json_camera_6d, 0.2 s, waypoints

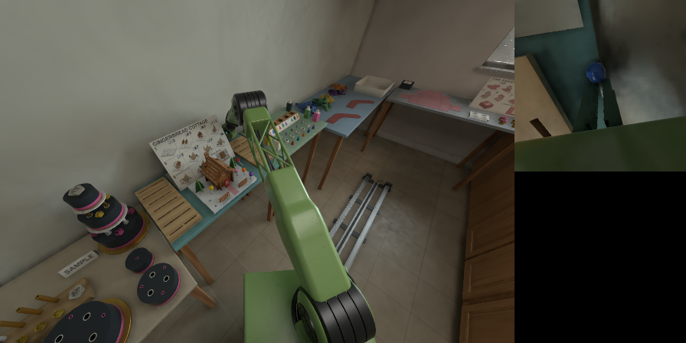R -244 -243 1331, -35 42 83, -70 -71 7, 11. Base. Camera 1633, 0 -70 -71
{"arm": {"position": [-0.244, -0.243, 1.331], "rotation": [-0.622, 0.560, -0.547, -0.699, -0.713, 0.065], "gripper": 0.011}, "base": [0.000, 0.000, 0.000]}

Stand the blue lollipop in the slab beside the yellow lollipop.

{"arm": {"position": [-0.245, -0.242, 1.333], "rotation": [-0.630, 0.556, -0.543, -0.693, -0.717, 0.069], "gripper": 0.000}, "base": [0.000, 0.000, 0.000]}
